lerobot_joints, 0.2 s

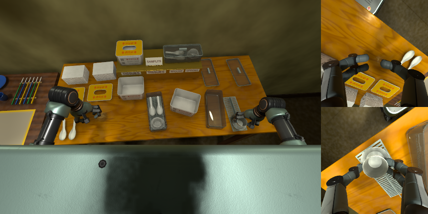R joints -6 38 81 38 -75 -70, 373 -486 55, 1 -1 -100, 43 90 0, 49, tips 0 -33 146, 12 33 146, -12 33 147. L joints -11 31 111 30 -97 -46, 364 360 148, 0 1 -100, -55 84 0, 23, tips 0 21 130, 12 -19 131, -12 -19 131. Torso joints 945. Base. Head 0 65. Camera 112 -1 834, 42 0 -91, 0 -100 0
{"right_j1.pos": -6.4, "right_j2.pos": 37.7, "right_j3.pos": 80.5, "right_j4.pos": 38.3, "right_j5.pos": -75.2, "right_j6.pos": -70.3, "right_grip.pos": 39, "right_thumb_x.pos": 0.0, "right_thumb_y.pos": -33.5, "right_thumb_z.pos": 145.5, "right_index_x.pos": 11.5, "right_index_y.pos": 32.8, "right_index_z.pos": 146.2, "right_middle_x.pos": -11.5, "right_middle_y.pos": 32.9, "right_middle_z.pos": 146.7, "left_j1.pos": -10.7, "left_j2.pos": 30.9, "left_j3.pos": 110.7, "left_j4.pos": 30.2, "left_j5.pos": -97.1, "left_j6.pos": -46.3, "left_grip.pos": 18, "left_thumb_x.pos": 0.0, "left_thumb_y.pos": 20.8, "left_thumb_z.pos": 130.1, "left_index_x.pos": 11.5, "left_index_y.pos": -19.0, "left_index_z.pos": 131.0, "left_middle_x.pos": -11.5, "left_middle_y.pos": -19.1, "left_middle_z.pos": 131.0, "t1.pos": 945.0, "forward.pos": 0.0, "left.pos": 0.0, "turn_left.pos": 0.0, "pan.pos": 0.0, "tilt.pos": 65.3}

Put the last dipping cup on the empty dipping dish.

{"right_j1.pos": -5.7, "right_j2.pos": 36.4, "right_j3.pos": 78.4, "right_j4.pos": 37.3, "right_j5.pos": -73.9, "right_j6.pos": -71.6, "right_grip.pos": 27, "right_thumb_x.pos": 0.0, "right_thumb_y.pos": -31.3, "right_thumb_z.pos": 145.9, "right_index_x.pos": 11.5, "right_index_y.pos": 31.8, "right_index_z.pos": 146.2, "right_middle_x.pos": -11.5, "right_middle_y.pos": 31.3, "right_middle_z.pos": 146.8, "left_j1.pos": -10.7, "left_j2.pos": 30.9, "left_j3.pos": 110.7, "left_j4.pos": 30.2, "left_j5.pos": -97.1, "left_j6.pos": -46.3, "left_grip.pos": 18, "left_thumb_x.pos": 0.0, "left_thumb_y.pos": 21.6, "left_thumb_z.pos": 130.1, "left_index_x.pos": 11.5, "left_index_y.pos": -19.1, "left_index_z.pos": 130.9, "left_middle_x.pos": -11.5, "left_middle_y.pos": -19.5, "left_middle_z.pos": 130.9, "t1.pos": 945.0, "forward.pos": 0.0, "left.pos": 0.2, "turn_left.pos": 0.0, "pan.pos": 0.0, "tilt.pos": 65.3}
